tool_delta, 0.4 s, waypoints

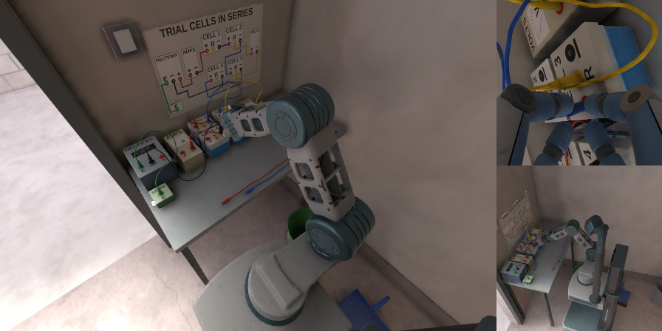R -62 580 715, -11 63 77, -63 55 -55, 22, tips 0 -21 157, 21 0 157, 0 20 157, -21 0 157. Base. Head -34 50. Camera 696, 0 77 64, 100 0 0

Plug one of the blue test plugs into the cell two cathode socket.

R502494446499509531501t500500500i501500500m500501500r499500500 B500500500
